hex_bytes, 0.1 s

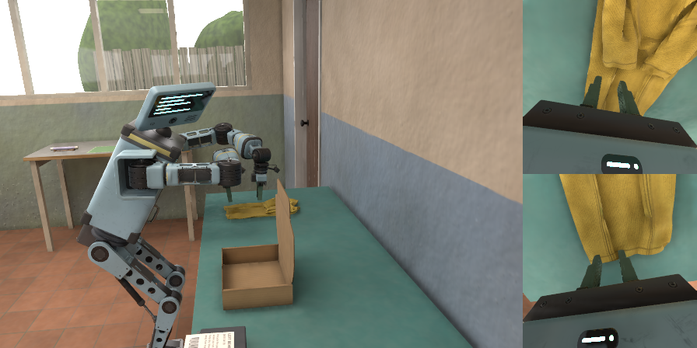R -175 629 1822, 11 99 1, 14 0 -99, 30. L -32 633 1847, -9 100 -1, 14 0 -99, 30. Base. Camera 693, -1 27 96, 100 3 0

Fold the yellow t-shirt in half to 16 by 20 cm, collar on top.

7F8804814800800800B997FF7FF808800800800BA8800800800
